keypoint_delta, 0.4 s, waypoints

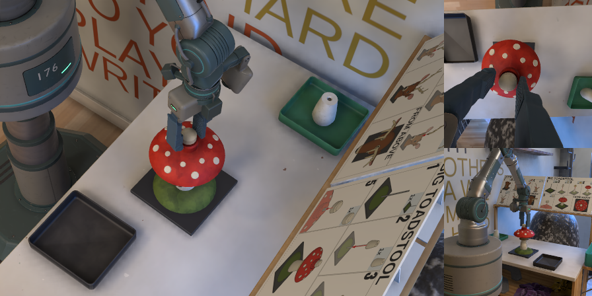R 43 1104 744, -1 100 1, 79 0 61, 42. Camera 1317, 7 84 54, 100 -8 0

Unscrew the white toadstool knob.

R502500484490499553513499447
